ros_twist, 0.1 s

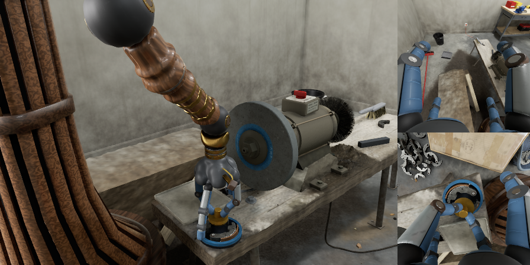R 144 -466 82, 0 0 -100, -2 100 0, 15, tips 0 -17 177, 116 0 177, -1 17 178, -116 0 177. L 640 195 726, 66 -56 -50, -13 -74 66, 195, tips 0 110 179, 110 0 179, 0 -110 179, -110 0 179. Base. Camera -607 -816 655, 82 44 -36, 45 -89 -6

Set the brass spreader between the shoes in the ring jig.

right_twist: {linear: {x: 0.000, y: 0.003, z: -0.014}, angular: {x: 0.00, y: 0.00, z: 0.00}}
right_gripper: {position: 0.000}
right_thumb: {thumb_x: 0.000, thumb_y: 0.000, thumb_z: 0.000}
right_index: {index_x: 0.000, index_y: 0.000, index_z: 0.000}
right_middle: {middle_x: 0.000, middle_y: 0.000, middle_z: 0.000}
right_ring: {ring_x: 0.000, ring_y: 0.000, ring_z: 0.000}
left_twist: {linear: {x: 0.000, y: 0.000, z: 0.000}, angular: {x: 0.00, y: 0.00, z: 0.00}}
left_gripper: {position: 0.195}
left_thumb: {thumb_x: 0.000, thumb_y: 0.000, thumb_z: 0.000}
left_index: {index_x: 0.000, index_y: 0.000, index_z: 0.000}
left_middle: {middle_x: 0.000, middle_y: 0.000, middle_z: 0.000}
left_ring: {ring_x: 0.000, ring_y: 0.000, ring_z: 0.000}
cmd_vel: {linear: {x: 0.000, y: 0.000}, angular: {z: 0.00}}
